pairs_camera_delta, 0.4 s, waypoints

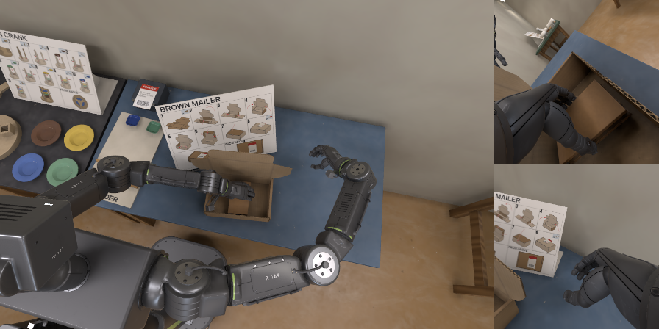R 230 -15 980, -51 25 82, 0 -96 29, 28, tips 13 19 104, 18 60 105, 4 60 105, -10 60 103, -23 62 92. L -29 126 1085, 0 25 97, -100 -10 3, 75, tips 13 5 104, 18 -83 105, 3 -83 105, -11 -82 102, -24 -76 91. Base. Camera 1098, 1 -36 -93

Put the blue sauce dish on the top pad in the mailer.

R: position x=+0 y=+0 z=+0 grip=+1 thumb thumb_x=+0 thumb_y=+1 thumb_z=+0 index index_x=+0 index_y=+0 index_z=+0 middle middle_x=+0 middle_y=+0 middle_z=+0 ring ring_x=+0 ring_y=+0 ring_z=+0 little little_x=+0 little_y=+0 little_z=+0 | L: position x=+0 y=+0 z=+0 rotation rx=+0.0 ry=-0.1 rz=+0.0 grip=+6 thumb thumb_x=+0 thumb_y=+6 thumb_z=-1 index index_x=+0 index_y=-7 index_z=-1 middle middle_x=+0 middle_y=-6 middle_z=+0 ring ring_x=+0 ring_y=-8 ring_z=+0 little little_x=+0 little_y=-12 little_z=-6 | base forward=+0 left=+1 turn_left=+0.0
